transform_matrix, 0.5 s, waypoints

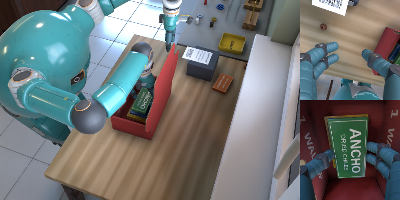R 436 -37 66, 1 0 -100, 100 -2 1, 52, tips 0 -35 145, 12 34 147, -12 34 147. L 464 192 161, 0 0 -100, 20 -98 0, 40, tips 0 29 146, 12 -28 147, -12 -28 147. Base. Camera 705 -749 1000, -20 59 -78, 95 33 0
right matrix: 0.022 1.000 0.009 0.436 1.000 -0.022 0.005 -0.037 0.005 0.009 -1.000 0.066; gripper: 0.052; thumb: 0.000 -0.035 0.145; index: 0.012 0.034 0.147; middle: -0.012 0.034 0.147
left matrix: 0.981 0.196 0.000 0.464 0.196 -0.981 0.002 0.192 0.000 -0.002 -1.000 0.161; gripper: 0.040; thumb: 0.000 0.029 0.146; index: 0.012 -0.028 0.147; middle: -0.012 -0.028 0.147
base: 0.000 0.000 0.000

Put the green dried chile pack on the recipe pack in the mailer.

right matrix: 0.020 1.000 0.011 0.436 1.000 -0.020 0.007 -0.038 0.007 0.010 -1.000 0.050; gripper: 0.038; thumb: 0.000 -0.024 0.143; index: 0.012 0.025 0.145; middle: -0.012 0.025 0.146
left matrix: 0.980 0.197 0.004 0.464 0.197 -0.980 -0.001 0.192 0.004 0.001 -1.000 0.161
base: -0.001 0.001 0.000
